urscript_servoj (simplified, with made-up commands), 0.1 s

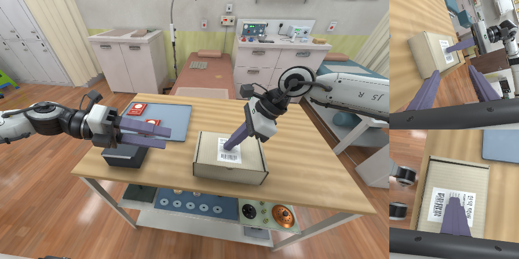R joints 98 33 -99 93 -68 64 -37, 483 -36 898, -2 43 -90, 100 4 0, 0. L joints 128 83 -142 122 -18 36 -12, 403 151 978, 24 -91 -33, -18 -38 91, 63. Torso joints 294. Base. Head 11 43. Camera 150 15 1269, 72 14 -68, 19 -98 0
right: servoj([1.7162, 0.5750, -1.7287, 1.6258, -1.1935, 1.1232, -0.6499])
right: rq_move(255)
left: servoj([2.2391, 1.4511, -2.4718, 2.1343, -0.3164, 0.6337, -0.2112])
left: rq_move(129)
set_torso([0.294])
set_base([0.000, 0.000, 0.0000])
set_head([0.1886, 0.7505])

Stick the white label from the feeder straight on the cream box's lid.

right: servoj([1.7163, 0.5745, -1.7300, 1.6276, -1.1935, 1.1254, -0.6476])
left: servoj([2.2751, 1.4442, -2.4488, 2.0856, -0.3759, 0.7327, -0.1995])
left: rq_move(76)
set_head([0.1867, 0.7506])
